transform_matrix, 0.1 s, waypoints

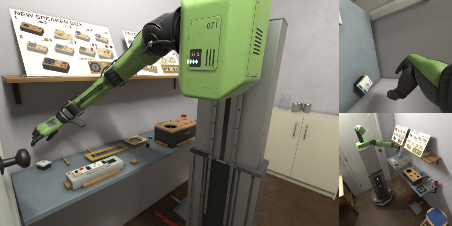R 281 -755 912, 26 -61 -75, 93 36 4, 37, tips 15 11 124, 15 82 126, 6 43 75, -10 40 67. Base. Camera 491 204 1271, -75 -61 -25, -64 77 3
matrix: -0.248 0.933 0.262 0.281 0.710 0.359 -0.606 -0.755 -0.659 0.035 -0.751 0.912; gripper: 0.037; thumb: 0.015 0.011 0.124; index: 0.015 0.082 0.126; middle: 0.006 0.043 0.075; ring: -0.010 0.040 0.067
base: 0.000 0.000 0.000

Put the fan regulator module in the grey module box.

matrix: -0.238 0.942 0.238 0.279 0.673 0.337 -0.659 -0.773 -0.701 0.003 -0.714 0.918; gripper: 0.038; index: 0.015 0.083 0.126; middle: 0.006 0.043 0.074
base: 0.000 0.000 0.001
